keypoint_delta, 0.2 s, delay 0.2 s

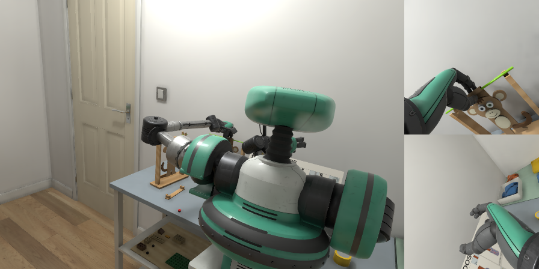R 369 279 1024, 38 9 92, 92 2 -38, 78, tips 15 1 124, 24 93 125, 6 94 125, -10 40 66, -22 39 59. L 174 402 1387, 20 85 49, -47 52 -72, 7, tips 14 -36 124, 23 -57 125, 6 -59 125, -10 -43 56, -22 -41 51. Base. Camera 677, 2 27 96, 100 -8 0

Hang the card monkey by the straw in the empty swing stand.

R500500500504500498496500501t500500500i500500500m500500500r500500500l500500500 L500507499503495506496503496t502486495i499508497m500506497r500500500l500500500 B500500500
